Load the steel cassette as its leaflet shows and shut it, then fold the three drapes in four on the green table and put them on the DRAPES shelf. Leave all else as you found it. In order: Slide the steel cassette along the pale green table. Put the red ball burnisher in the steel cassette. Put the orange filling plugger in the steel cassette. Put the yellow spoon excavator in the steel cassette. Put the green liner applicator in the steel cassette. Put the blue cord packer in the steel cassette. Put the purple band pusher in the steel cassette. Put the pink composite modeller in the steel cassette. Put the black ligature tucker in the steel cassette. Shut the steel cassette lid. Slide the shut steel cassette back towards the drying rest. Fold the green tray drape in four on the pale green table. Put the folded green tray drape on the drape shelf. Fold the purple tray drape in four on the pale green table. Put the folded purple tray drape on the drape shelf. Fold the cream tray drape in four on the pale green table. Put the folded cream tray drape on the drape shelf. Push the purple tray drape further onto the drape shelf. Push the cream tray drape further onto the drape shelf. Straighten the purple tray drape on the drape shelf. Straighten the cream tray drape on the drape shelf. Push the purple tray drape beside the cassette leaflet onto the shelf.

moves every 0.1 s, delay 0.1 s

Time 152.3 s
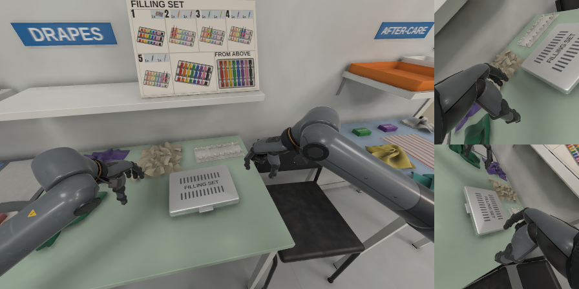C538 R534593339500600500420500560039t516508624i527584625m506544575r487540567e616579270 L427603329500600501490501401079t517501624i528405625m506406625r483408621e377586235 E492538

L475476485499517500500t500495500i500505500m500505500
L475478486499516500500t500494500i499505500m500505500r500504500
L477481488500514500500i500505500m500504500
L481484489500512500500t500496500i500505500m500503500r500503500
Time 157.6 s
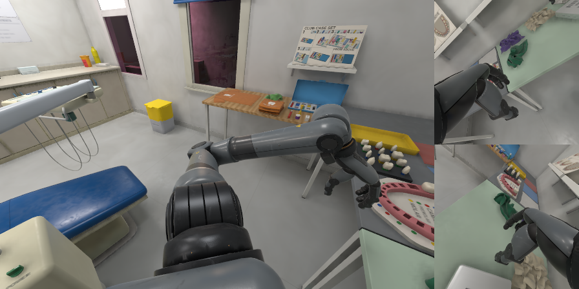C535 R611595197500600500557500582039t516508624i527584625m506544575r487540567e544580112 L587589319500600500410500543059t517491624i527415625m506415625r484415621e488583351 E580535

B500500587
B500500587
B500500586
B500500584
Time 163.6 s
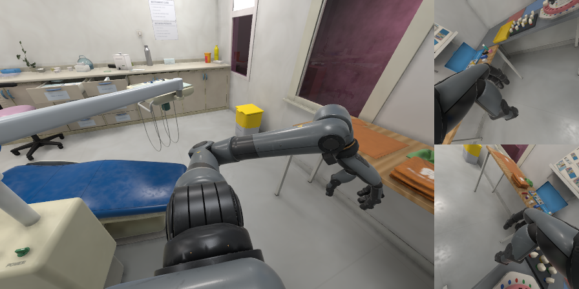C535 R610594196500600500558500581039t516508624i527584625m506544575r487540567e544580112 L587589318500600500410500543059t517491624i527415625m506415625r484415621e489582351 E580535

B500500418
B500500416
B500500416
B500500415
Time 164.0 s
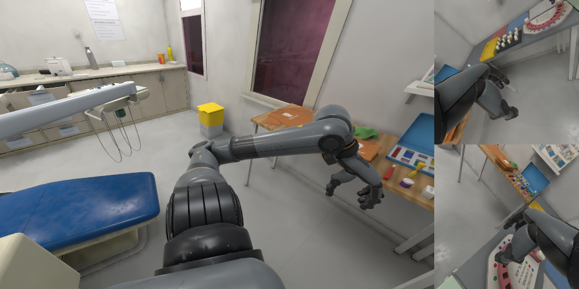C535 R610595196500600500558500581039t516508624i527584625m506544575r487540567e543580112 L587590318500600500410500543059t517491624i527415625m506415625r484415621e489582351 E580535

B500500414
B500500413
B500500414
B500500415
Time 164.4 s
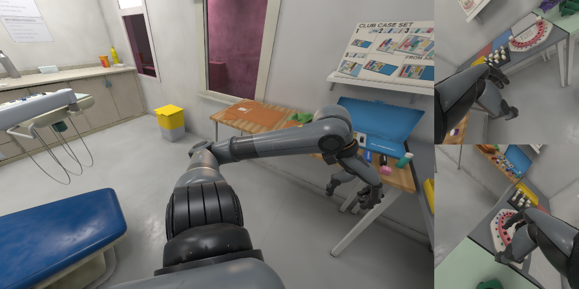C535 R610595196500600500558500581039t516508624i527584625m506544575r487540567e543580112 L587590318500600500410500543059t517491624i527415625m506415625r484415621e489582351 E580535

B500500417
B500500418
B499500421
B499500424
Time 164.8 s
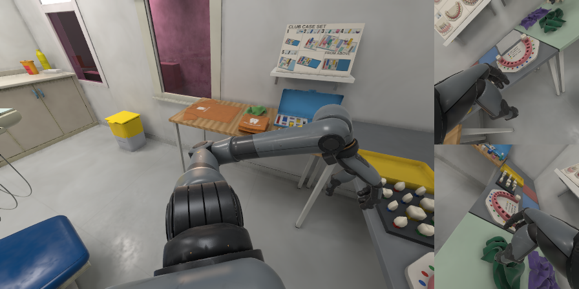C535 R610595196500600500558500581039t516508624i527584625m506544575r487540567e543580112 L587590318500600500410500543059t517491624i527415625m506415625r484415621e489582351 E580535

B500500427
B500500430
B500500434
B500500439
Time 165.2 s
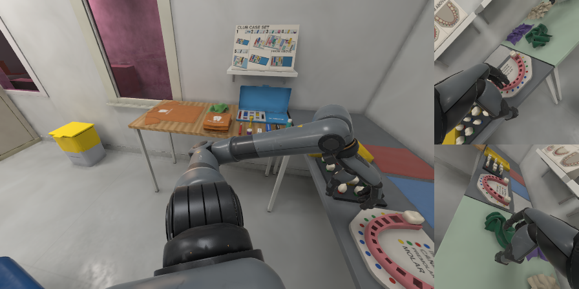C535 R610595196500600500558500581039t516508624i527584625m506544575r487540567e543580112 L587589318500600500410500543059t517491624i527415625m506415625r484415621e489582351 E580535

B500500443
R500500501 B500500448
B500500453
B500500459
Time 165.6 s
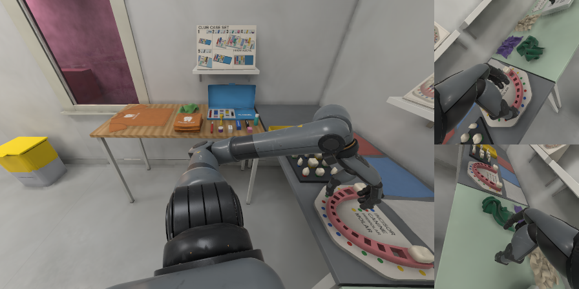C535 R610595196500600500558500581039t516508624i527584625m506544575r487540567e543580112 L587589318500600500410500543059t517491624i527415625m506415625r484415621e489582352 E580535

L499500501 B500500464
B500500470
B500500475
R500500501 B500500481
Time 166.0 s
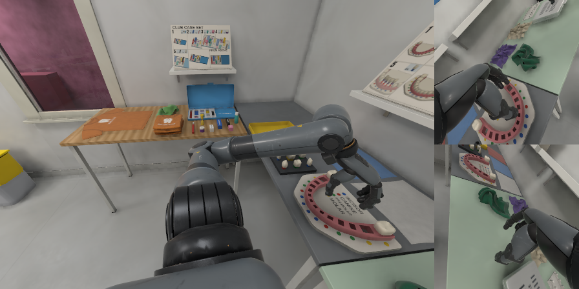C535 R610595196500600500558500581039t516508624i527584625m506544575r487540567e543580112 L587590319500600500410500543059t517491624i527415625m506415625r484415621e489583352 E580535

B500500487
R500500501500499500500 L499500501500499500500 B500500494
hold
hold
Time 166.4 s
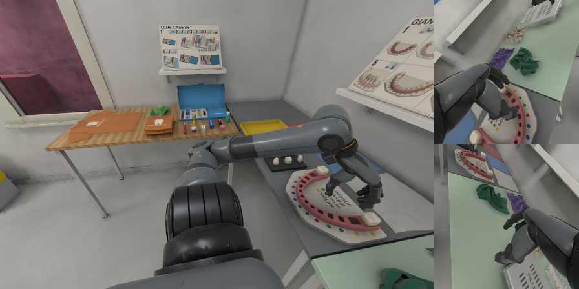C535 R610595196500600500558500582039t516508624i527584625m506544575r487540567e544580112 L587590319500600500410500543059t517491624i527415625m506415625r484415621e489583351 E580535

hold
hold
E498500
E485503
E461508
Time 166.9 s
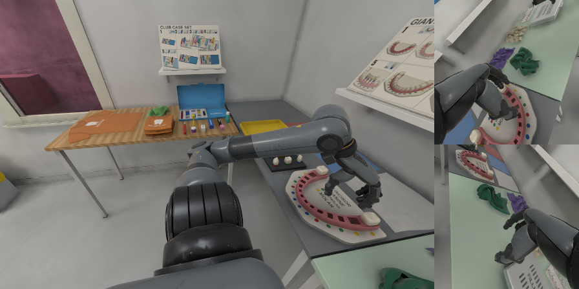C535 R611595197500600500557500582039t516508624i527584625m506544575r487540567e544580112 L586590319500600500409500542059t517491624i527415625m506415625r484415621e488583351 E580535

E430515
E398522
E372527
E354531
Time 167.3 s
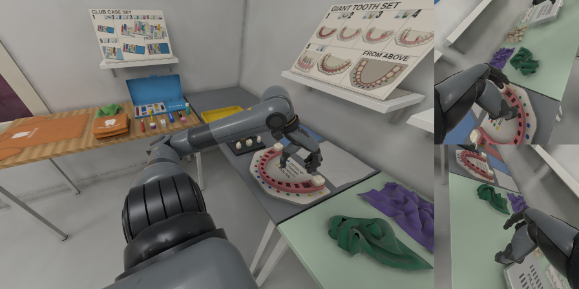C539 R615593234500600500529500596039t516508624i527584625m506544575r487540567e578578133 L554588343500600500401500512059t517491624i527415625m506415625r484415621e450581343 E562539

R500500499 E346533
E347533
E358530
L501500500 E378526
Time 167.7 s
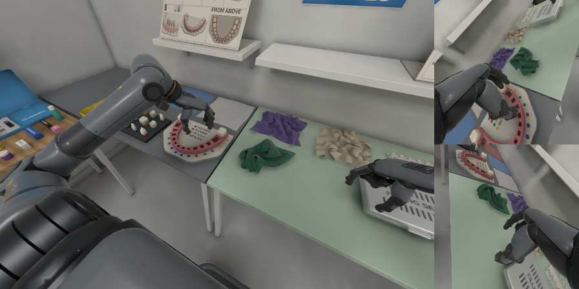C547 R587590305500600500464500593039t516508624i527584625m506544575r487540567e620575203 L472585354500600500414500449059t517491624i527415625m506415625r484415621e391578291 E524547

E406520
E441513
hold
hold
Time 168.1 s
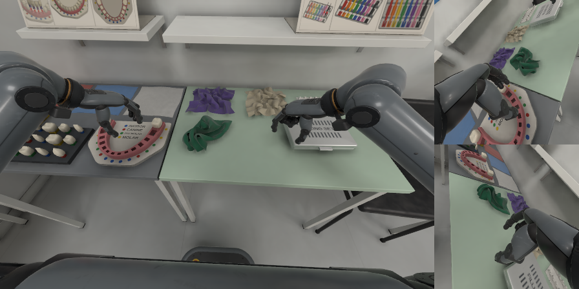C552 R552589335500600500431500572039t516508624i527584625m506544575r487540567e621574253 L427584336500600500440500420059t517491624i527415625m506415625r484415621e376577246 E501552

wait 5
Lt500502500i500498500m500499500
Lt500507501i501492501m500495501r501510499
Lt500514500i501488501m500487501r502530487
Lt501514500i502483499m500482500r503543463
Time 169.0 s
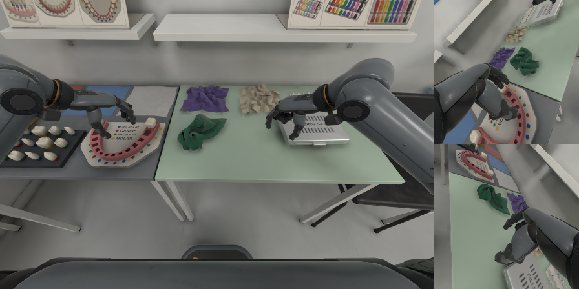C552 R549589336500600500429500571039t516508624i527584625m506544575r487540567e620574256 L425584334500600500442500418064t517493624i527412625m506414625r484417620e375576244 E500552

Lt500514498i501490499m500483499r502533451
Lt500509498i501493498r501515461
Li500497499
hold
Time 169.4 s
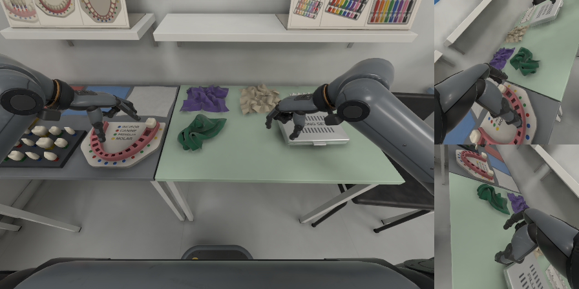C552 R549589336500600500429500571039t516508624i527584625m506544575r487540567e620574256 L425584334500600500442500418096t517510623i529396624m506394625r487460573e375576244 E500552

Rt500497500 Li500501500m500501500r500500498
R497501500501499500500t500503500i499495500 L501501501500501500500t500495502i499507501m500507500
R493502500501498500500t500508500i499489500 L503502504500503500500t500489502i499511501m500512500
R488503500502496500500 L506504508500504500500t500490501i499513500m500512500
